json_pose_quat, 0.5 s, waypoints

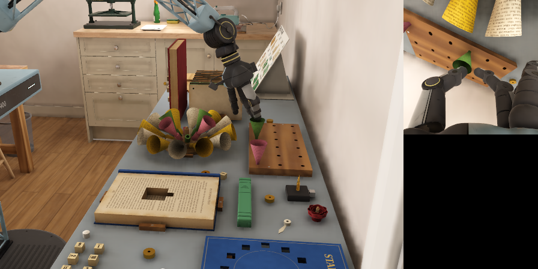R 945 62 924, 42 -13 -90, -22 94 -24, 14, tips 0 -20 175, 30 120 161, 0 17 178, -30 120 161. Base. Camera 831 -1224 1379, -4 92 -38, 100 4 0
{"arm": {"position": [0.945, 0.062, 0.924], "rotation": [0.202, -0.137, 0.965, -0.098], "gripper": 0.014, "thumb": [0.000, -0.020, 0.175], "index": [0.030, 0.120, 0.161], "middle": [0.000, 0.017, 0.178], "ring": [-0.030, 0.120, 0.161]}, "base": [0.000, 0.000, 0.000]}

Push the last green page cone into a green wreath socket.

{"arm": {"position": [0.945, 0.059, 0.910], "gripper": 0.001, "thumb": [0.000, -0.014, 0.176], "index": [0.030, 0.125, 0.157], "middle": [0.000, 0.009, 0.178], "ring": [-0.030, 0.125, 0.157]}}
